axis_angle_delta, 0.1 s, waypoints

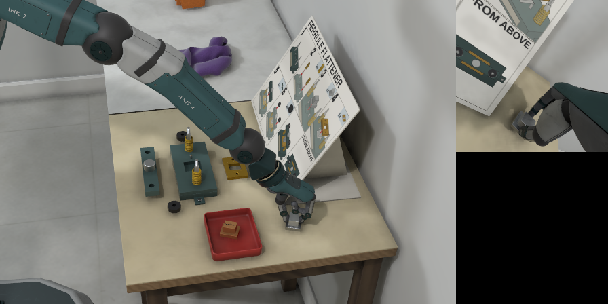R 753 -142 25, 0 0 -100, 98 -22 0, 8, tips 15 30 124, 16 62 126, 6 44 68. Base. Camera 470 -1228 1129, 9 77 -64, 99 -10 2

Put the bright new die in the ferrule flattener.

position: 0.0 0.0 0.9; gripper: 0.0; thumb: 0.1 1.1 -0.3; index: 0.2 -1.1 -0.4; middle: 0.0 0.0 -0.3
base: 0.0 0.0 0.1
